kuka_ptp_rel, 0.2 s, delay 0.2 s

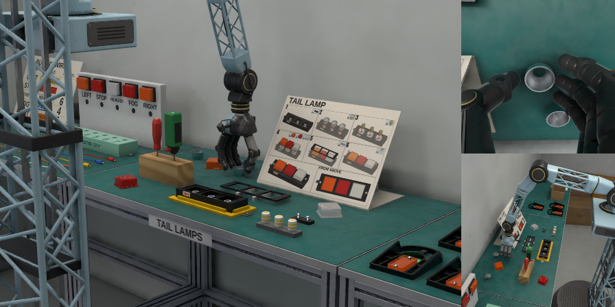R joints -5 76 -1 86 9 18 -91, 738 58 41, 1 2 -100, 4 100 2, 49, tips 0 -38 176, 30 35 178, 0 35 178, -30 35 178. Torso joints 773. Camera -1049 -1587 669, 71 67 -24, 69 -73 0

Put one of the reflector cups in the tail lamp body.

GRIP(26.4)
SET_thumb({thumb_x 0.0, thumb_y 8.9, thumb_z -1.9})
SET_index({index_x 0.0, index_y -5.5, index_z -1.7})
SET_middle({middle_x 0.0, middle_y -6.2, middle_z -1.4})
SET_ring({ring_x 0.0, ring_y -5.5, ring_z -1.7})
